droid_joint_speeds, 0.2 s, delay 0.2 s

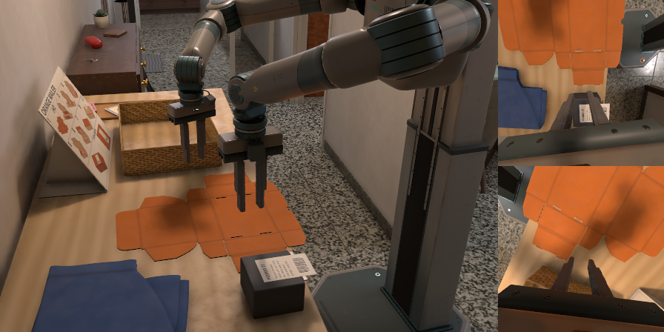R joints 76 31 -97 94 77 -78 -42, 611 -150 99, 0 0 -100, 95 30 0, 35. L joints 102 46 -122 109 90 -65 -24, 563 281 179, -1 0 -100, -100 -8 1, 32. Torso joints 800. Base. Camera 846 1262 788, -24 -86 -45, -96 27 0

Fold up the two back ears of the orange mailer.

[-0.05, -0.02, -0.01, -0.05, -0.03, 0.03, -0.02, 0.86, -0.17, -0.25, 0.09, -0.37, 0.06, 0.03, -0.78, 0.89, 0.000, 0.000, 0.000, 0.00]
